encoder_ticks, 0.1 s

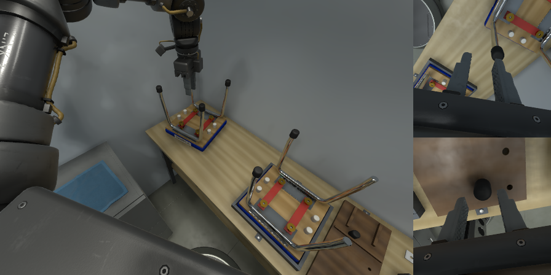R joints 66 72 -122 134 -49 -41 -14, 212 -397 73, 0 0 -100, -46 -89 0, 40. L joints 123 21 -126 81 -72 34 -125, 601 250 410, 0 -1 -100, 100 -2 0, 29. Torso joints 821. Base. Camera 124 25 753, 61 21 -76, 32 -95 0
2799,2872,660,3578,1490,1582,1889,40,3442,2285,611,2965,1234,2431,622,29,821,0,0,2048

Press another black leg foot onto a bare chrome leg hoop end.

2799,2872,660,3577,1491,1583,1888,40,3442,2285,611,2964,1234,2431,622,29,821,0,0,2048
